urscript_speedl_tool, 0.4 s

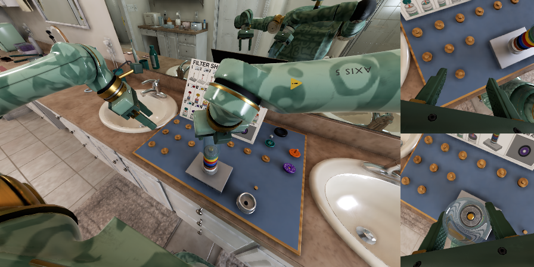R 35 278 271, -8 88 47, 99 0 16, 57. L -167 286 353, 43 88 19, 41 -1 -91, 64. Base. Camera 493, 0 71 71, 100 0 0

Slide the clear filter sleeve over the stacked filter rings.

speedl(in_tool([-0.011, 0.000, 0.021, 0.00, 0.00, 0.00]), a=5) # right
rq_move(141) # right
speedl(in_tool([0.000, 0.000, 0.000, 0.00, 0.00, 0.00]), a=5) # left
rq_move(107) # left
set_base([0.000, 0.000, 0.000])
